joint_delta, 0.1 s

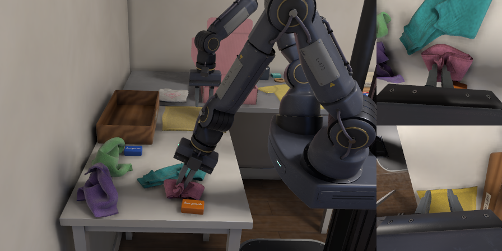R joints 11 21 18 115 -34 53 -61, 399 -212 910, 0 0 -100, 100 -1 0, 36. L joints -19 40 -17 119 -69 8 -27, 473 152 813, 36 -5 -93, -92 14 -37, 8. Torso joints 481. Base. Camera 489 971 1371, -3 -91 -42, -100 2 3

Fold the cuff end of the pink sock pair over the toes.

L520492525501513517480500 B500500500
